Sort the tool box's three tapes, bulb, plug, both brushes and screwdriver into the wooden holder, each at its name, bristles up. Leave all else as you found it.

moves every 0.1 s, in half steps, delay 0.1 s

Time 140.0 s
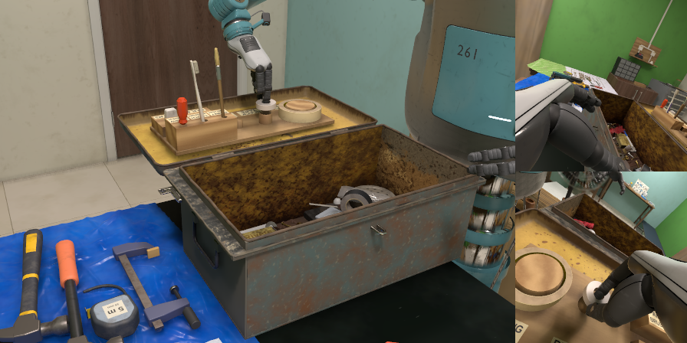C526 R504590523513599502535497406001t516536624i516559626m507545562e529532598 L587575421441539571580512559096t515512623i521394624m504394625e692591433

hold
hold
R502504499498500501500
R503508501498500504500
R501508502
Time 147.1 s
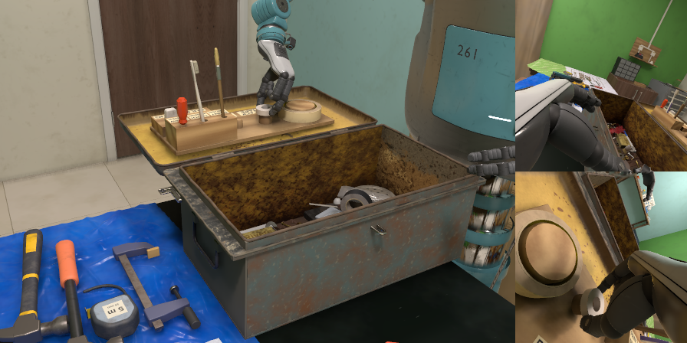C526 R506593519465592481546499411024t515519624i515573626m506544570e537516606 L587575421441539571580512559096t515512623i521394624m504394625e692591433

Rm500500497
R500498500
R500494500t500511498m500500497
R500490500
R500490500m500500497
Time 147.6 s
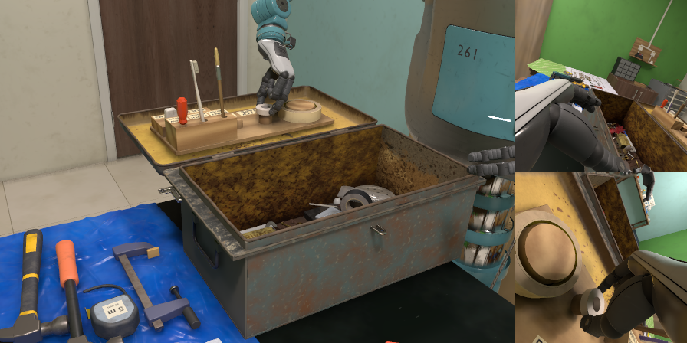C526 R506592519465592481546499411024t515519624i515573626m506544566e537515606 L587575421441539571580512559096t515512623i521394624m504394625e692591433

R500492500
R500494500
Rm500501499
hold
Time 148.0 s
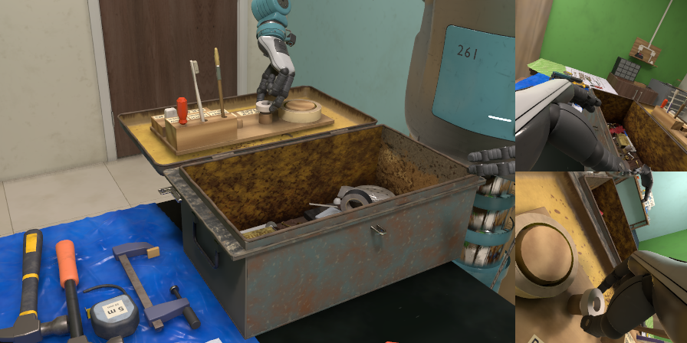C526 R506590519465592481546499411024t515519624i515573626m506544564e538515606 L587575421441539571580512559096t515512623i521394624m504394625e692591433

hold
R488490493503498498500
R475484485504496495500
R465490473503496493500
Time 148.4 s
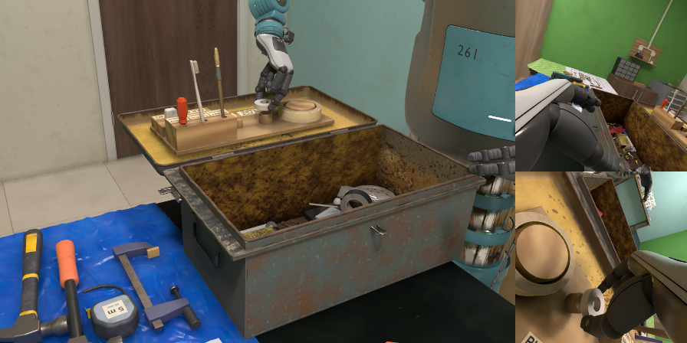C526 R505589518466592482547500412025t515519624i515573626m506545563e537515606 L587575421441539571580512559096t515512623i521394624m504394625e692591433

R460500467501496494500
R458498471496500498500
R459492479494502502500
R466498489496502505500
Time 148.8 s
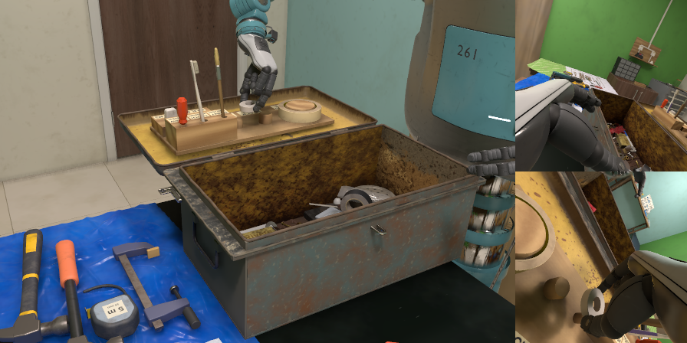C526 R496588512469593480548497412025t515519624i515573626m506545563e532526602 L587575421441540571580512559096t515512623i521394624m504394625e692591433

R477512494496502505500
R487518499
R497518499
R500512500
